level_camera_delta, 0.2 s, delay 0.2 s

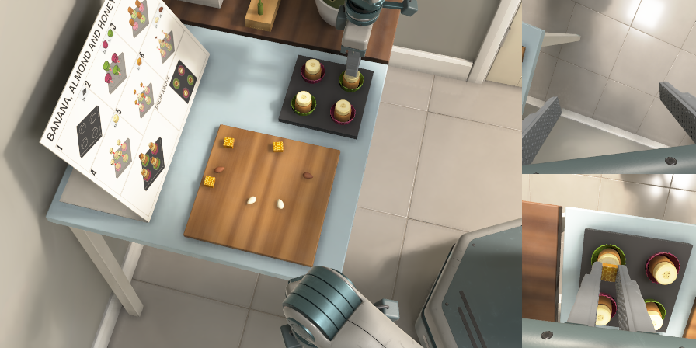R 167 1228 867, 0 100 -1, -27 -1 -96, 19. L 53 1047 228, 0 100 0, 27 0 -96, 128. Base. Camera 1307, -2 89 45, 100 2 0

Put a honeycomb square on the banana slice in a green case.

R500511500501500499499 L500500500500500500500 B500500500
